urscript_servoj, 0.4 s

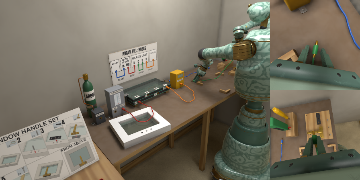R joints 128 54 -120 138 -134 131 -65, 320 -317 267, 4 -50 -86, -100 -9 1, 14. L joints 82 -4 -118 64 -144 91 -81, 532 38 15, 36 36 -86, 71 -70 0, 38. Torso joints 402. Base. Camera -515 1432 749, 75 -50 -43, -58 -81 -9
servoj([2.2415, 0.9444, -2.0895, 2.4160, -2.3423, 2.2926, -1.1420]) # right
rq_move(223) # right
servoj([1.4385, -0.0778, -2.0591, 1.1086, -2.5154, 1.5944, -1.4073]) # left
rq_move(168) # left
set_torso([0.402])
set_base([0.000, 0.000, 0.0000])

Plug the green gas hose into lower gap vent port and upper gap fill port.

servoj([2.2409, 0.9448, -2.0907, 2.4144, -2.3433, 2.2914, -1.1431]) # right
rq_move(255) # right
servoj([1.4374, -0.0744, -2.0576, 1.1130, -2.5199, 1.5891, -1.3985]) # left
rq_move(255) # left
set_base([0.000, 0.000, 0.0001])
